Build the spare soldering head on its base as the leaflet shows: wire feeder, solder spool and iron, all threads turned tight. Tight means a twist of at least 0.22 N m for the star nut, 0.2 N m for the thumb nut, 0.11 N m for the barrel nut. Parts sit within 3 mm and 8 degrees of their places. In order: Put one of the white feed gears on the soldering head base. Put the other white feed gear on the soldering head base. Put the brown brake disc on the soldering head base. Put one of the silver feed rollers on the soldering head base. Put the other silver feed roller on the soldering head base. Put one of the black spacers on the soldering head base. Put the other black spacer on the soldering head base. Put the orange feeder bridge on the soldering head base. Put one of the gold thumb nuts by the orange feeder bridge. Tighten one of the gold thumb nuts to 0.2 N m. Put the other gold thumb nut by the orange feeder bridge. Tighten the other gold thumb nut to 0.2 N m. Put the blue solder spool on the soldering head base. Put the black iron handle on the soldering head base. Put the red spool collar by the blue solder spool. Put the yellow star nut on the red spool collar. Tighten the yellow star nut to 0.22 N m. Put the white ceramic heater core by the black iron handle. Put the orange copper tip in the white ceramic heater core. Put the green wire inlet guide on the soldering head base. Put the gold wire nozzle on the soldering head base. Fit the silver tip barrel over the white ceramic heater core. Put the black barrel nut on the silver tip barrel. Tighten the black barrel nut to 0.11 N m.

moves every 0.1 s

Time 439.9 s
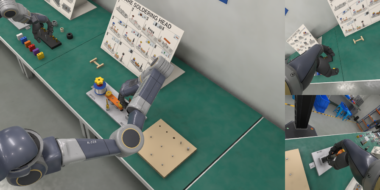C548 R488749460499600501401499512017t515530624i524562625m506562625r490543556l478541551e488711391 L389726541500600499448500415048t515485624i524422625m506422625r490460566l479461560e300677492

hold
hold
hold
hold
hold
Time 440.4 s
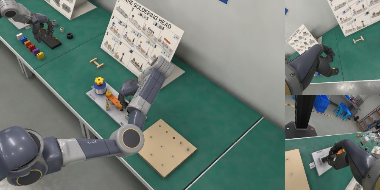C548 R488749460499600501401499512017t515530624i524561625m506562625r490543556l478541551e488711391 L389726541500600499448499415048t515485624i524422625m506422625r490460566l479461560e300677492

R500500499500522499500t501515496i498492498m500493497l500501500
R500500499500544499500t501513497i498493498m500493498
R500500498500550500500e503527455
R499499499500551500500t502515496
